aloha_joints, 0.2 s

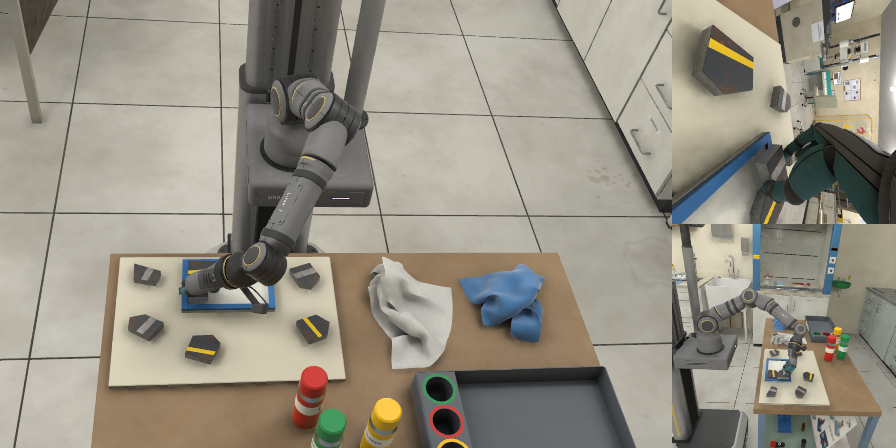R joints -16 54 -43 77 -14 68 59, 470 -215 50, -53 -8 -84, 17 -99 -1, 19, tips 13 17 105, 13 60 105, 5 38 52. Torso joints 535. Base. Camera 1385 -203 1302, -65 17 -75, 10 99 13
[-0.274, 0.942, -0.747, 1.340, -0.243, 1.193, 1.035, 0.24, 0.013, 0.017, 0.105, 0.013, 0.060, 0.105, 0.005, 0.038, 0.052, 0.535, 0.000, 0.000, 0.000]

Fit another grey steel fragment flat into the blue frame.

[-0.279, 0.946, -0.745, 1.357, -0.242, 1.177, 1.045, 0.05, 0.012, 0.031, 0.102, 0.015, 0.046, 0.102, 0.005, 0.037, 0.053, 0.535, 0.000, 0.000, 0.000]
